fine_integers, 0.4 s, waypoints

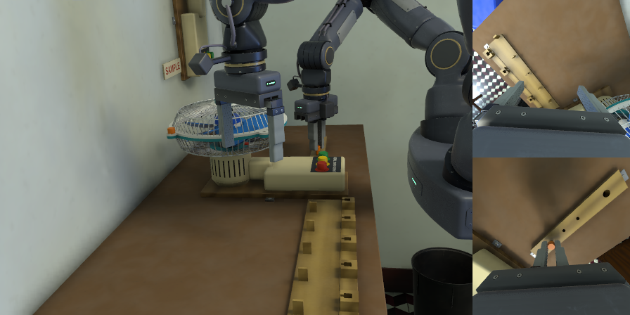R 386 -163 42, 1 0 -100, -63 -78 -1, 14. L 462 289 181, 0 0 -100, 78 -63 0, 110. Base. Camera 311 1009 407, 23 -92 -31, -97 -21 -8
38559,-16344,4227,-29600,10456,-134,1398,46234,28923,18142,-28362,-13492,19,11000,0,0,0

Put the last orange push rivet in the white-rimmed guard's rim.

39506,-4441,14230,-29619,10461,70,1000,46220,28933,18149,-28362,-13493,17,11000,-1,22,1
